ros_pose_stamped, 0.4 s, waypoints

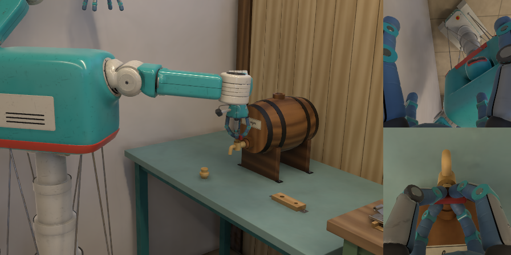R 370 -569 182, 8 -1 -100, 100 3 8, 12, tips 0 -10 122, 12 0 121, 0 15 123, -16 0 122. L 350 -57 641, 0 0 -100, 0 -100 0, 126, tips 0 73 123, 73 0 123, 0 -73 123, -73 0 123. Base. Camera -1355 -784 705, 94 21 -28, 22 -97 1
right_pose: {position: {x: 0.3696, y: -0.5685, z: 0.1819}, orientation: {x: 0.696, y: 0.717, z: 0.022, w: 0.031}}
right_gripper: {position: 0.0115}
right_thumb: {thumb_x: 0.0000, thumb_y: -0.0096, thumb_z: 0.1217}
right_index: {index_x: 0.0122, index_y: 0.0000, index_z: 0.1211}
right_middle: {middle_x: 0.0000, middle_y: 0.0153, middle_z: 0.1231}
right_ring: {ring_x: -0.0164, ring_y: 0.0000, ring_z: 0.1218}
left_pose: {position: {x: 0.3503, y: -0.0574, z: 0.6409}, orientation: {x: 1.000, y: 0.000, z: 0.000, w: 0.001}}
left_gripper: {position: 0.1261}
left_thumb: {thumb_x: 0.0000, thumb_y: 0.0727, thumb_z: 0.1231}
left_index: {index_x: 0.0728, index_y: 0.0000, index_z: 0.1231}
left_middle: {middle_x: 0.0000, middle_y: -0.0728, middle_z: 0.1231}
left_ring: {ring_x: -0.0728, ring_y: 0.0000, ring_z: 0.1231}
base: {forward: 0.0000, left: 0.0000, turn_left: 0.000}

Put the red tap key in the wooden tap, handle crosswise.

right_pose: {position: {x: 0.3694, y: -0.5682, z: 0.1708}, orientation: {x: 0.696, y: 0.717, z: 0.022, w: 0.031}}
right_gripper: {position: 0.0000}
right_thumb: {thumb_x: -0.0010, thumb_y: 0.0204, thumb_z: 0.0966}
right_index: {index_x: -0.0258, index_y: 0.0030, index_z: 0.0840}
right_middle: {middle_x: -0.0020, middle_y: -0.0297, middle_z: 0.0651}
right_ring: {ring_x: 0.0266, ring_y: 0.0030, ring_z: 0.0748}
left_pose: {position: {x: 0.3501, y: -0.0574, z: 0.6409}, orientation: {x: 1.000, y: 0.000, z: 0.000, w: 0.001}}
base: {forward: -0.0001, left: 0.0000, turn_left: 0.000}
